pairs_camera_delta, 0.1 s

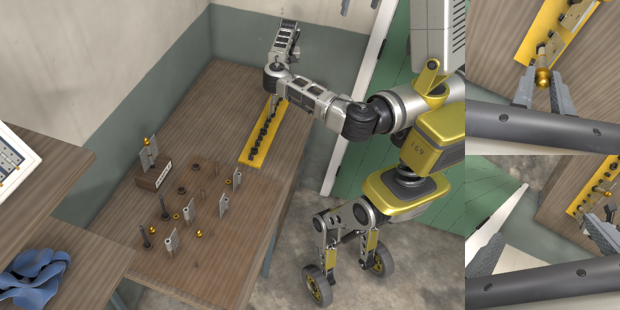R 418 -485 1215, 0 65 76, -92 30 -26, 110. L 205 -331 1513, 0 65 76, -100 -3 3, 21. Base. Camera 1082, 0 -65 -76

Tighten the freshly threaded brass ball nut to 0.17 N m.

R: position x=+0 y=+0 z=+0 | L: position x=+0 y=+0 z=+0 rotation rx=+0.0 ry=-0.4 rz=+0.3 grip=+15 | base forward=+0 left=+0 turn_left=+0.0
